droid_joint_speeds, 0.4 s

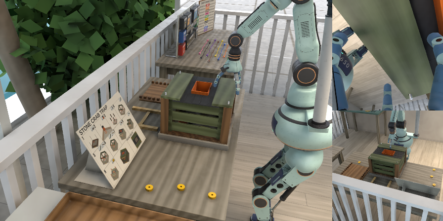R joints 1 2 131 1 40 57, 323 -2 284, -1 1 -100, 52 -86 -2, 142, tips 0 -81 147, 70 40 147, -70 40 147. Torso joints 287. Base. Camera 248 1580 951, 23 -85 -47, -96 -27 3

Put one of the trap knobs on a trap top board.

[-0.66, 0.09, -0.28, -0.10, 0.18, -0.52, 0.23, 0.000, 0.029, 0.001, -0.035, -0.021, 0.001, 0.036, -0.019, 0.001, 0.000, 0.000, 0.000, 0.000]
